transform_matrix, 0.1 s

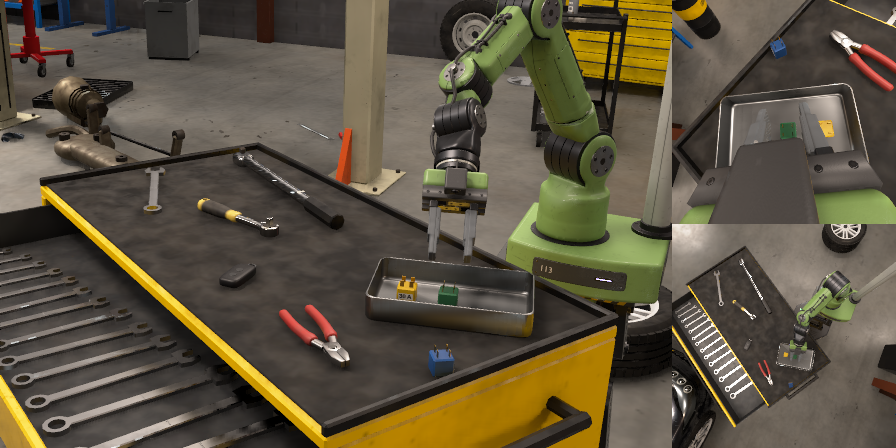R 522 -99 1156, 70 19 -68, 27 -96 1, 40. Camera 1669 216 1655, -85 -37 -36, -41 91 2
matrix: 0.656 0.270 0.705 0.522 0.190 -0.963 0.192 -0.099 0.731 0.008 -0.683 1.156; gripper: 0.040

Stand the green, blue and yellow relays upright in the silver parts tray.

matrix: 0.651 0.354 0.671 0.571 0.248 -0.935 0.252 -0.092 0.717 0.002 -0.697 1.158
